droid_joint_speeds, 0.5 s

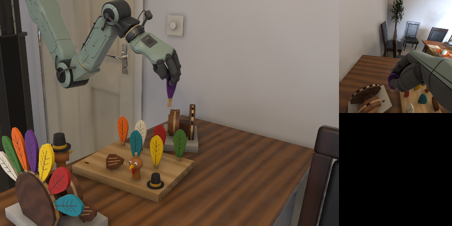R joints 27 30 108 16 -95 26, 695 -198 257, 29 37 -88, 81 -59 2, 1, tips 19 43 148, 31 63 150, 8 62 150, -13 51 67. Torso joints 635. Camera 925 -1183 477, -22 92 -32, 97 24 4

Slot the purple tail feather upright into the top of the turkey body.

[-0.04, 0.18, -0.31, 0.46, -0.03, -0.45, 1.00, 0.000, 0.000, 0.000, 0.000, 0.000, 0.000, 0.000, 0.000, 0.000, 0.000, 0.000, 0.000, 0.000]
